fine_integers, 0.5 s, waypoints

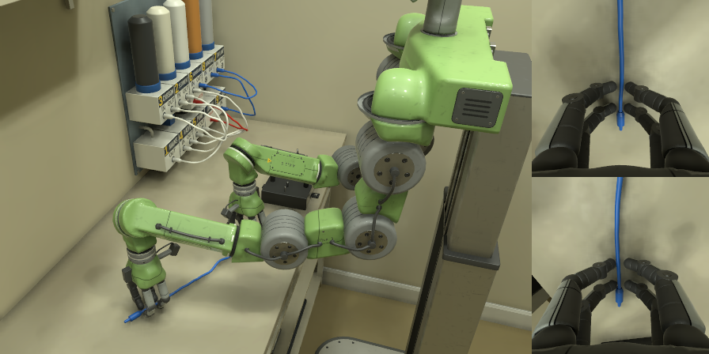R 421 21 835, -6 2 -100, 95 -29 -6, 10, tips 19 -14 147, 18 13 146, -18 13 146, -18 -14 146. L 554 324 834, 0 0 -100, -86 51 0, 11, tips 18 13 146, 18 -13 146, -18 -13 146, -18 13 146. Base. Camera 62 1002 1691, 25 -81 -54, -95 -31 1
42084,2082,83512,-24840,-18407,577,1037,1850,-1354,14666,1842,1283,14634,-1842,1323,14626,-1842,-1354,14645,55406,32448,83425,-15517,27287,-9,1052,1809,1342,14597,1842,-1310,14605,-1842,-1313,14614,-1842,1324,14613,0,0,0

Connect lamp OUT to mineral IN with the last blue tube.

42010,2087,83181,-24827,-18397,687,171,1850,-855,14666,1842,964,14690,-1842,897,14697,-1842,-854,14645,55349,32418,83118,-15549,27326,-15,0,1811,-2410,12074,1842,3725,10550,-1842,3710,10477,-1842,-3665,10482,22,-1,11
